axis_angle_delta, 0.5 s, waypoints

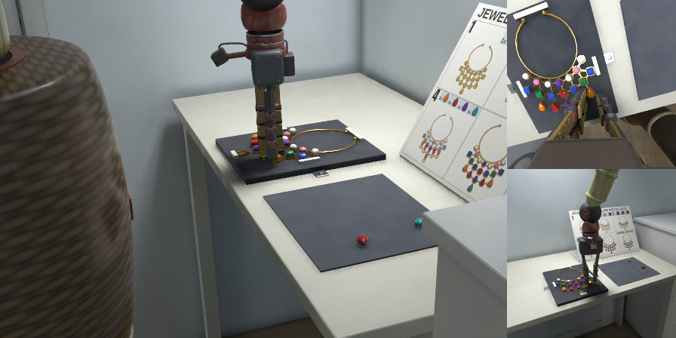R 545 298 827, 1 0 -100, -40 -91 0, 21. Camera 57 -674 1246, 39 83 -39, 89 -44 -6

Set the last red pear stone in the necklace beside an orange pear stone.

position: -0.7 -10.8 2.0; rotation: 0.00 0.00 -1.00 28.3
